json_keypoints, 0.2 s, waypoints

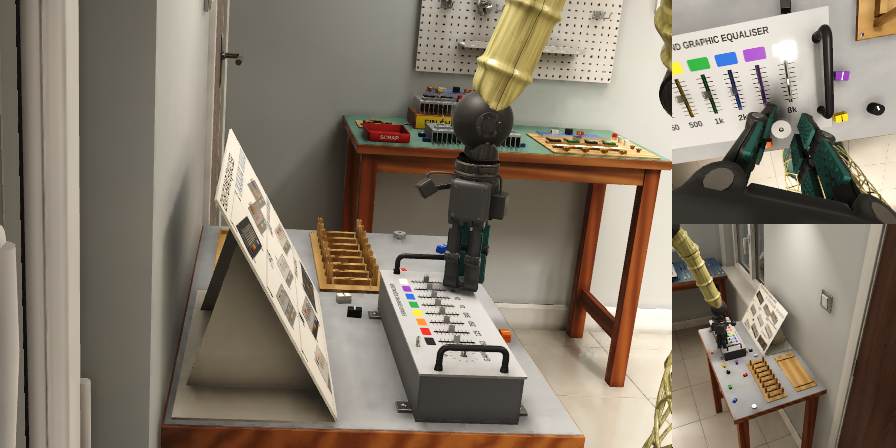R 519 -438 80, 0 0 -100, -98 -18 0, 31. Camera 1751 52 517, -83 -48 -28, -52 85 7
{"arm": {"points": [519.1, -437.5, 200.4, 543.9, -433.1, 80.3, 493.9, -442.2, 80.4]}}

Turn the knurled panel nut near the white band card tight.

{"arm": {"points": [519.1, -438.1, 201.0, 540.5, -422.9, 81.2, 499.5, -453.0, 80.9]}}
